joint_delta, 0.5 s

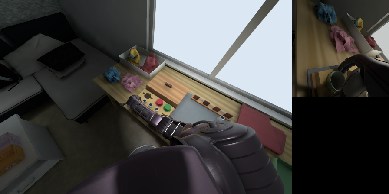R joints 20 4 -32 68 -17 -62 58, 524 -75 799, -1 1 -100, 94 -35 -1, 54, tips 12 5 104, 20 72 105, 6 73 105, -8 34 54, -18 33 48. Torso joints 803. Base. Head -21 57. Camera 116 -26 1511, 50 -19 -84, -35 -94 0

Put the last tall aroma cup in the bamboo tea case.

R486515504562507460482499t501501500i500500500m500500500r500500502l500499502 E501500
